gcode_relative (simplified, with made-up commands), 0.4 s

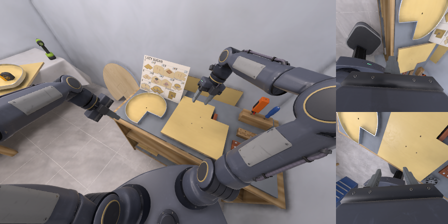R 395 -277 318, 0 34 -94, -17 -93 -33, 62. L 415 149 290, 1 -42 -91, 64 -69 33, 0. Base. Head -14 52. Camera 45 -19 739, 60 -15 -79, -24 -97 0

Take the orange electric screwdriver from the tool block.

T1 G91 G1 X-3.0 Y-56.0 Z-5.4 A-2.5 B-1.9 C6.9 S61.9
